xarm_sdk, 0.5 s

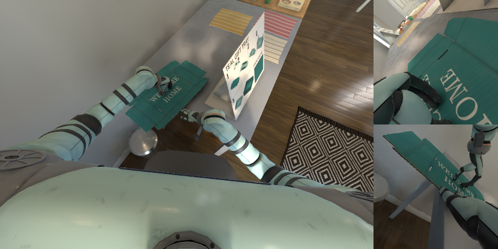R 346 6 816, 0 1 -100, 73 68 1, 25, tips 47 87 63, 22 122 79, 4 126 89. L 538 166 817, 0 0 -100, -89 45 0, 30, tips 12 -18 105, 17 -61 106, 3 -61 105. Base. Head 6 63. Camera 92 7 1400, 38 4 -92, 10 -100 -1
right.set_servo_cartesian([346.2, 6.5, 815.5, 179.6, -0.3, 133.0])
right.set_gripper_position(260)
right.move_thumb(46.8, 86.9, 62.6)
right.move_index(22.2, 122.4, 78.6)
right.move_middle(3.7, 126.0, 89.4)
left.set_servo_cartesian([537.6, 166.5, 816.7, -180.0, -0.1, -117.0])
left.set_gripper_position(312)
left.move_thumb(12.4, -18.4, 104.5)
left.move_index(17.4, -60.5, 105.7)
left.move_middle(3.3, -60.7, 105.0)
base.move(0.0, 0.0, 0.0)
head.move(5.7, 63.0)

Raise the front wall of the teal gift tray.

right.set_servo_cartesian([345.8, 6.5, 815.4, 179.6, -0.2, 133.0])
right.set_gripper_position(256)
right.move_index(22.5, 120.2, 81.9)
right.move_middle(3.7, 129.1, 85.3)
left.set_servo_cartesian([537.3, 165.9, 812.8, -180.0, -0.1, -117.0])
left.set_gripper_position(328)
left.move_thumb(12.5, -18.0, 104.5)
left.move_index(17.3, -61.0, 105.6)
left.move_middle(3.3, -61.2, 105.0)
